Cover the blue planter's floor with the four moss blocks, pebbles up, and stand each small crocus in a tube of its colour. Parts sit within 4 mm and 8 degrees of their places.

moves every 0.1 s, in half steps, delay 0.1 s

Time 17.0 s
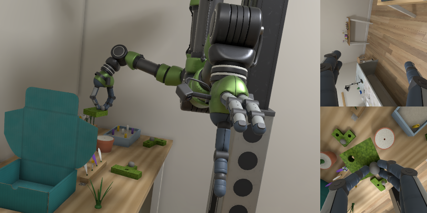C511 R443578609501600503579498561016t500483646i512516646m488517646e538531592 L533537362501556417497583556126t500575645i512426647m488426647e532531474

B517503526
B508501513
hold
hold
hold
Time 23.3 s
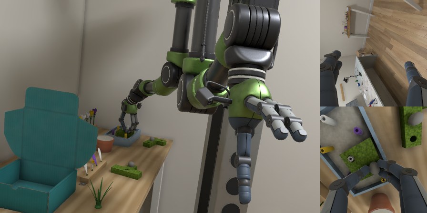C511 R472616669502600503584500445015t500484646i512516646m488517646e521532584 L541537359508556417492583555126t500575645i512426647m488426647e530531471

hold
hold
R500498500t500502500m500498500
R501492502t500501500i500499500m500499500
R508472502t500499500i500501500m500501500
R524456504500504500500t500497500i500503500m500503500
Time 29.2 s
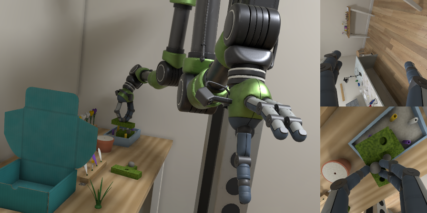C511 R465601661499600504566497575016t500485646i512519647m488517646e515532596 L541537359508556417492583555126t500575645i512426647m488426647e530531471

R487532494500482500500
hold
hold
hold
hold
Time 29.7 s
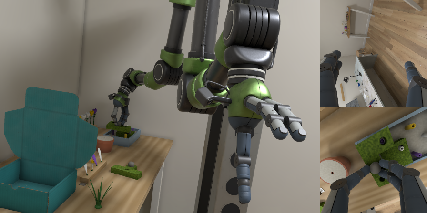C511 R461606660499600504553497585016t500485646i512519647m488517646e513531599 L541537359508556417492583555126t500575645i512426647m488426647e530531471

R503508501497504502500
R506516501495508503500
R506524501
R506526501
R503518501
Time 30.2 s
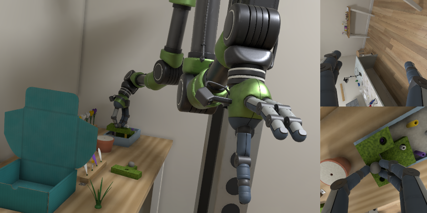C511 R462609660498600502556499583016t500485646i512519647m488517646e513531600 L541537359508556417492583555126t500575645i512426647m488426647e530531471

R501510502
hold
hold
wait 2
R502504499
R502508499
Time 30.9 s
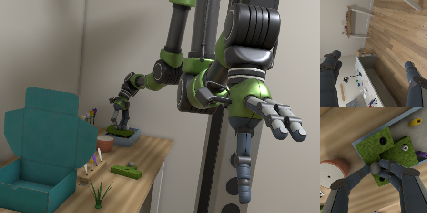C511 R462611660498600502556499583016t500485646i512519646m488517646e513531600 L541537359508556417492583555126t500575645i512426647m488426647e530531471

R502512499
R501514502
R501516502
R501516502
R502514499
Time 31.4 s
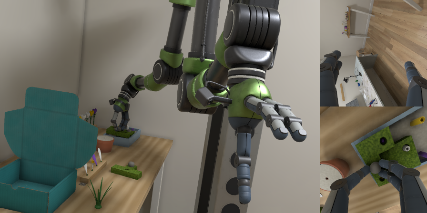C511 R462613660498600502556500583016t500485646i512519646m488517646e512531601 L541537359508556417492583555126t500575645i512426647m488426647e530531471

R502514499
R502514499
R500514500
hold
R502504499
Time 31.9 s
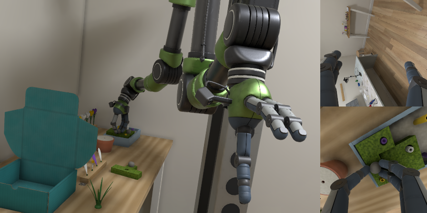C511 R462616660498600502556499583016t500485646i512519646m488517646e512531602 L541537359508556417492583555126t500575645i512426647m488426647e530531471

hold
hold
hold
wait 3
R502496499t500502500i500498500
R502490499t500501500i500499500m500499500
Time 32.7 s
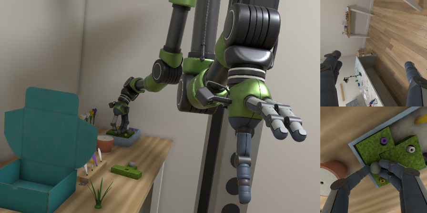C511 R462616660498600502556499583016t500485646i512519647m488517646e512531602 L541537359508556417492583555126t500575645i512426647m488426647e530531471

R500472496t500499500i500501500m500501500
R491454489500494500500t500497500i500503500m500503500
R465452463500480500500t500496500i500504500m500504500
R439460432500466500500t500490500i500507500m500507500
R415478407502454499500t500483499i500514499m500515500
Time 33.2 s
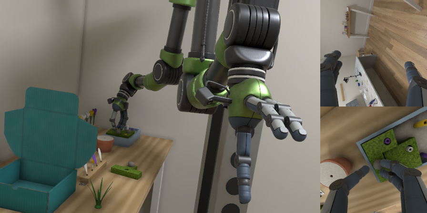C511 R458609655498600502549499587025t500480646i512524647m488521647e512531599 L541537359508556417492583555126t500575645i512426647m488426647e530531471

R404492395501448497500t500484499
R399502391501446497500i500506500
R399506391499444498500t500496500
R399510391499444498500
R399512391500444500500
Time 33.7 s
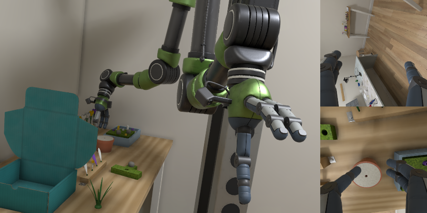C511 R438609634499600503515497599052t500465646i512534647m488534647e507531599 L541537359508556417493583555126t500575645i512426647m488426647e530531471

R399516388500444500500
R400518390499446498500
R404520392499448498500
R411518400499450498500
R429514417498460501500
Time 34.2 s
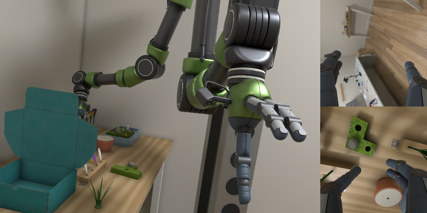C511 R417613613500600503478497597052t500465646i512534647m488534647e490527601 L541537359508556417493583555126t500575645i512426647m488426647e530531471

R450510439498470501500
R472504463498482501500
hold
hold
hold
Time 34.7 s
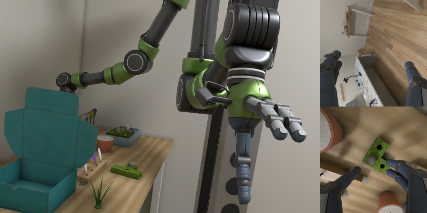C511 R411614605499600502464498593052t500465646i512534647m488534647e482524600 L541537359508556418492583555126t500575645i512426647m488426647e530531471

hold
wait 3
R502500503
hold
hold
hold
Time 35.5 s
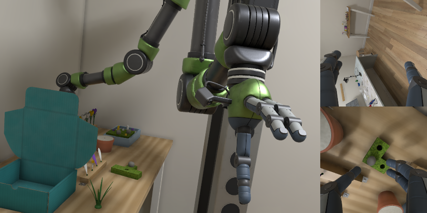C511 R411614605499600502464498593052t500465646i512534647m488534647e482524600 L541537359508556417492583555126t500575645i512426647m488426647e530531471

hold
R502512496t500505500i500495500m500495500
R502526492500498500500
R503540489t500505500i500495500m500495500
R502544492t500506500i500494500m500495500
R503540493500498500500t500506500i500494500m500495500
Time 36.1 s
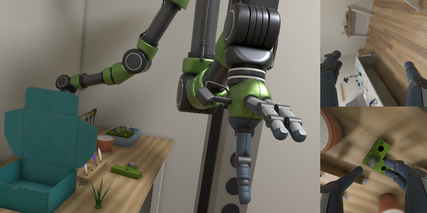C511 R411618604499600502464498593043t500469646i512530647m488530647e480523600 L541537359508556417492583555126t500575645i512426647m488426647e530531471

R503530498t500506500i500494500m500495500
R502518499t500506500i500494500m500495500
Rt500506500i500494500m500495500
R503502501t500506500i500494500m500495500
Rt500506500i500494500m500495500
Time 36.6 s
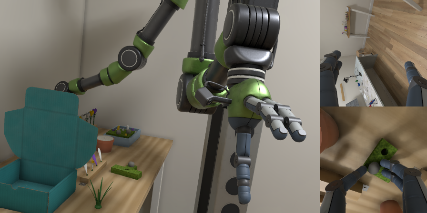C511 R411624603499600502463498593027t500478646i512521647m488523647e475521601 L541537359508556417493583555126t500575645i512426647m488426647e530531471

Rt500506500i500494500m500495500
Rt500501500i500499500m500495500
Ri500499499m500495500
Rm500495500
Rt500505499i500496499m500499500
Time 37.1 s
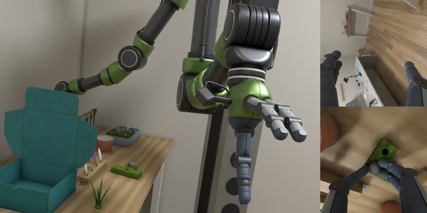C511 R411624603499600502463498593018t500482646i512518647m488517647e475521601 L541537359508556417492583555126t500575645i512426647m488426647e530531471

Rt500507498i500495499m500499499
hold
Rt500505498m500498499
hold
hold
R502472503
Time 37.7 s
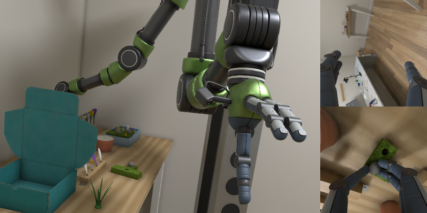C511 R411624603499600502463498593016t500484646i512517647m488517647e475521601 L541537359508556417492583555126t500575645i512426647m488426647e530531471

R508446509500496500500
R526418531500486504500
R551406551503474508500
R578414564509462514500
R602430568513454518500
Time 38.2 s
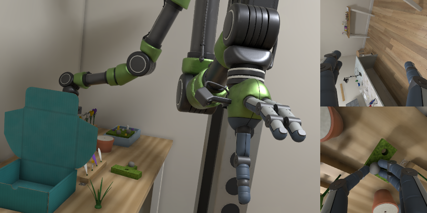C511 R415612608496600503455496589016t500484645i512517647m488517647e485526600 L541537359508556417493583555126t500575645i512426647m488426647e530531471

R613450571521450522500
R617464573524448523500
R615474579525446522500
R611482584526444515500
R608490593523442507500
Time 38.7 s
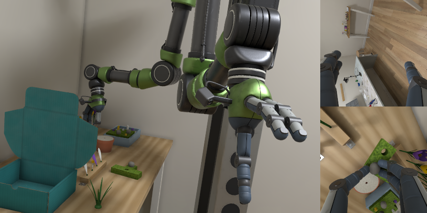C511 R436603622479597512430476568016t500484645i512517647m488517647e511532594 L541537359508556417492583555126t500575645i512426647m488426647e530531471

R604494598519440497500
R599498605514440489500
R594498609510440482500t500503499m500497498
R587494613505442478500
R581488617502442473500
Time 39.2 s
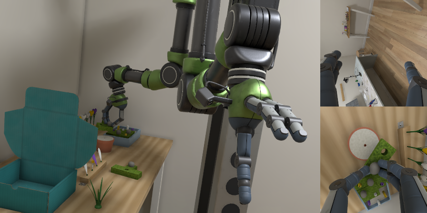C511 R455602642476596512409473532016t500484645i512517647m488516646e521532589 L541537359508556418492583555126t500575645i512426647m488426647e530531471

R574486621498444471500
R568486627495444470500
R560490633494444475500
R556492637494444480500
R553496641497444483500
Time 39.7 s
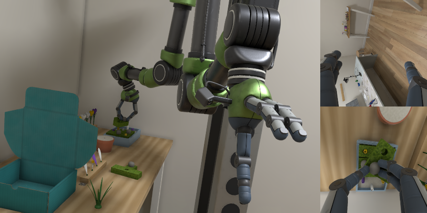C511 R469599666490599503401490495015t500484645i512517647m488516646e513532596 L541537359508556417492583555126t500575645i512426647m488426647e530531471

R550500643499444487500
R547508638499446491500
R542518627499450494500
R532530596500462496500
R520538563501474497500
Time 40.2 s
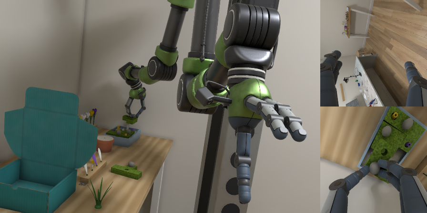C511 R479601694496600498409496458015t500484645i512517647m488516646e506528613 L541537359508556417492583555126t500575645i512426647m488426647e530531471

R510532531
hold
hold
hold
hold
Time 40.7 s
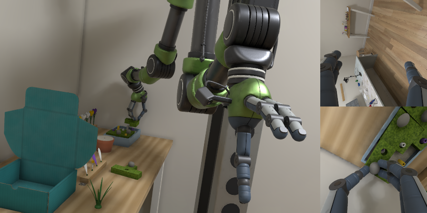C511 R480606698497600498412497453015t500484645i512517647m488516646e505527616 L541537359508556417492583555126t500575645i512426647m488426647e530531471

hold
R500506500498498501500
R498510501
R497516502496498500500
R498518501
R501520502m500499500
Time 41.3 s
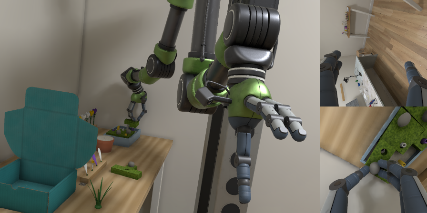C511 R480607698497600497412496452015t500484645i512517647m488516646e504527618 L541537359508556417492583555126t500575645i512426647m488426647e530531471

R501520502
hold
hold
R502502499
hold
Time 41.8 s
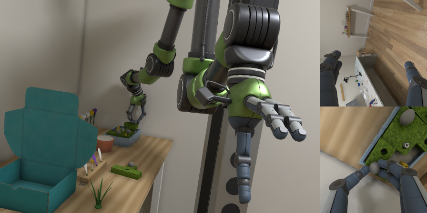C511 R480610698497600496413495452016t500484645i512517647m488516646e503526619 L541537359508556417492583555126t500575645i512426647m488426647e530531471

hold
hold
R502488499
R502480499
R502474499
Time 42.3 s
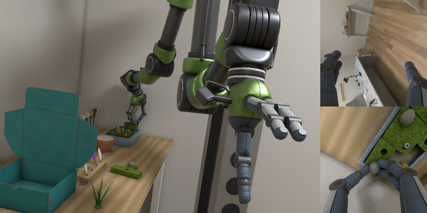C511 R480610698497600496413495452016t500484645i512517647m488516646e504527619 L541537359508556417492583555126t500575645i512426647m488426647e530531471

R502474499
R502482499
hold
hold
hold
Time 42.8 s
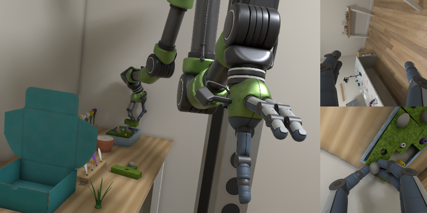C511 R480606698497600496413496452016t500484645i512517647m488516646e504527618 L541537359508556417492583555126t500575645i512426647m488426647e530531471

R502506499500500507500
R503512498500502512500
R504520500500502512500
R504524500
hold
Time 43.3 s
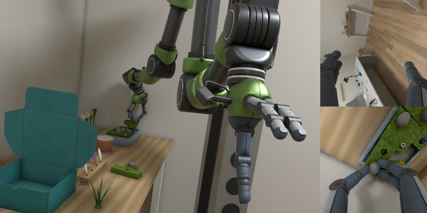C511 R480608698492600496413491452016t500484645i512517647m488516646e505527617 L541537359508556417492583555126t500575645i512426647m488426647e530531471

hold
R500504500
R500502500
hold
hold
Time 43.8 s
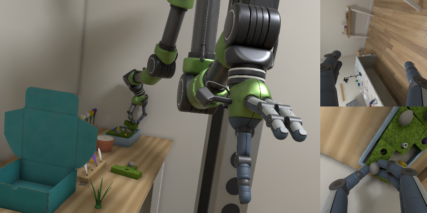C511 R480610698491600496413491452015t500484645i512516647m488516646e505527617 L541537359508556417492583555126t500575645i512426647m488426647e530531471

R500504500
R500508500
R500512500
R500516500
R500520500
R500500500
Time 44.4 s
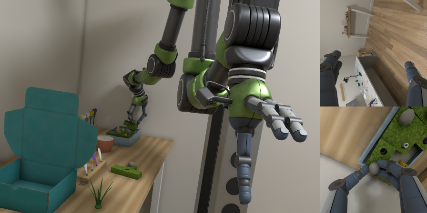C511 R480611698491600496413490452016t500482646i512515647m488515645e505527618 L541537359508556417492583555126t500575645i512426647m488426647e530531471

hold
hold
hold
hold
hold
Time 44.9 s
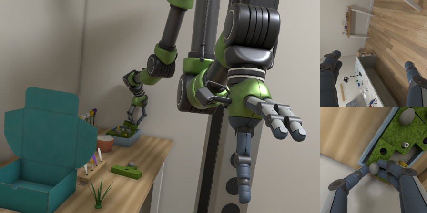C511 R480611698491600496413491452016t500482646i512516647m488515645e505527618 L541537359508556417492583555126t500575645i512426647m488426647e530531471

R501488497
R501478497
R501472497500498500500
R501472497
R502478499
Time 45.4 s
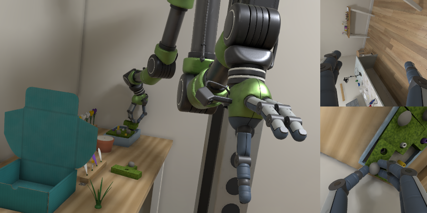C511 R480609698491600496413491452016t500483646i512516647m488516646e505527617 L541537359508556417492583555126t500575645i512426647m488426647e530531471

hold
hold
hold
R500500500
hold
R500502500498502497500
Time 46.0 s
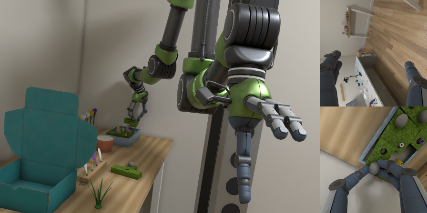C511 R480606698492600496413491452016t500483646i512516647m488516646e506528616 L541537359508556417492583555126t500575645i512426647m488426647e530531471

R498504501496508490500
R499508503495508489500
R499514503
R501520502498504497500
R501520502
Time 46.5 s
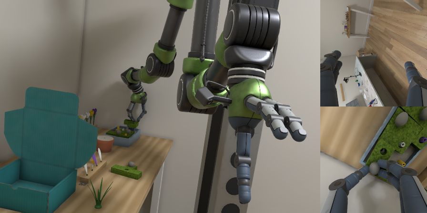C511 R480608698496600494411494455016t500483646i512516647m488516646e504526619 L541537359508556417492583555126t500575645i512426647m488426647e530531471

R502518499
R502510499
hold
hold
hold
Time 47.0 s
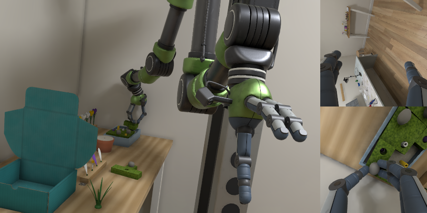C511 R480610698496600494410494456016t500483646i512516647m488516646e503526621 L541537359508556417492583555126t500575645i512426647m488426647e530531471

R500506500
R500510500
R500514500
R502518499
R500520500i500497499m500501502
R500500500
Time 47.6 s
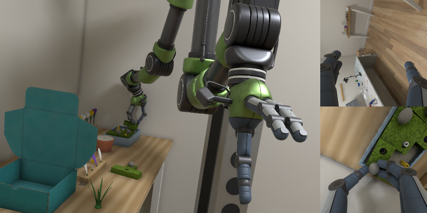C511 R480611698496600494411494456016t500482646i512515647m488515645e503526621 L541537359508556418492583555126t500575645i512426647m488426647e530531471

hold
hold
R500498500
hold
hold
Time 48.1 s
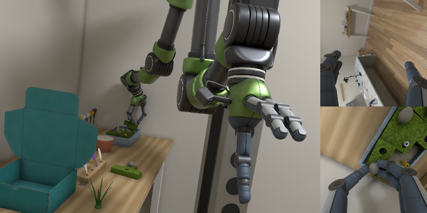C511 R480611698496600494410494456016t500482646i512515647m488514646e503526621 L541537359508556417492583555126t500575645i512426647m488426647e530531471

hold
R502504499
R502510499502498499500
R502514499
R499516498
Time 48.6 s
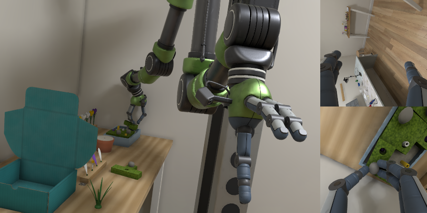C511 R480611698496600494410494456015t500483646i512515647m488514646e503526621 L541537359508556417492583555126t500575645i512426647m488426647e530531471

R499518498
R500500500
hold
R498496501
Rt500505499
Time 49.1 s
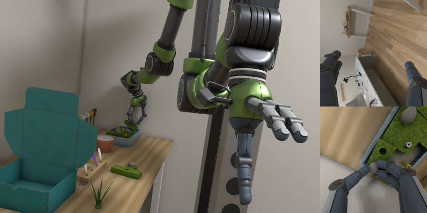C511 R480612698497600495411495455014t500483646i512514646m488513646e503526621 L541537359508556418492583556126t500575645i512426647m488426647e530531471

hold
hold
R497488495
R497476495
R496468493499500498500
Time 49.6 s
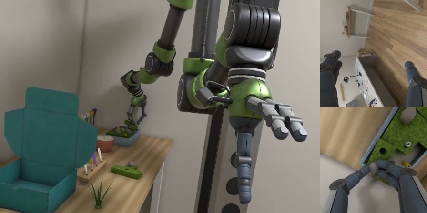C511 R480611698497600495411495455013t500484646i512515646m488515647e503526620 L541537359508556417492583555126t500575645i512426647m488426647e530531471

R497468495t500504498m500498499
R500476496t500503499i500497500
Ri500498500m500497499
hold
Rt500502501i500496500m500496500
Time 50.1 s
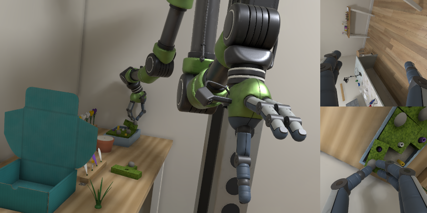C511 R479606697498600495411495455007t500489644i512512646m488514646e503526619 L541537359508556417492583555126t500575645i512426647m488426647e530531471

hold
Rt500503501i500496501m500496501
Rt500504500i500496500m500496500
R502498499t500492500i500508500m500506500
R504496500502498503500t500482500i500517500m500515500
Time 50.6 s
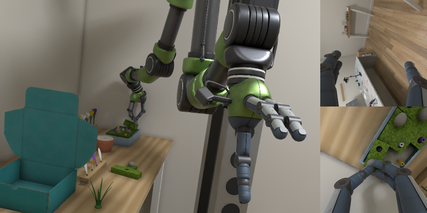C511 R479606697498600495411495455000t500491645i512508646m488509646e503526619 L541537359508556417492583555126t500575645i512426647m488426647e530531471

R506494499505496508500t500477500i500523500m500522500
R511494498507492515500m500517500
R512494497509490518500
R515494498512486523500
R517496497513486525500
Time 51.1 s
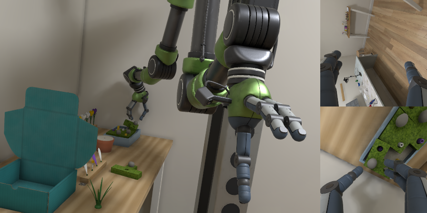C511 R480605697490600498413491451044t500469645i512530646m488530647e506528615 L541537359508556417492583555126t500575645i512426647m488426647e530531471

R517498497513484528500
R517500497513484528500
R515502498513486525500
R513502499511488521500
R510500501509492514500
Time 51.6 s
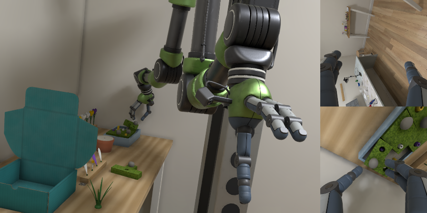C511 R483605697473596505421481441046t500468645i512531646m488531646e512531605 L541537359508556417492583555126t500575645i512426647m488426647e530531471

R506500501505496508500
hold
hold
hold
hold
hold
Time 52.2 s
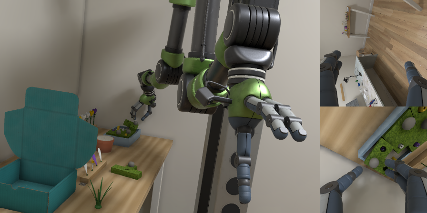C511 R484605697468594507424479439046t500468645i512531646m488531646e514531602 L541537359508556417492583555126t500575645i512426647m488426647e530531471

R502500499
R501500497
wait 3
R494508501501500497500t500501500i500499500m500499500
R489518505t500505500i500495500m500495500
R486526504502502496500
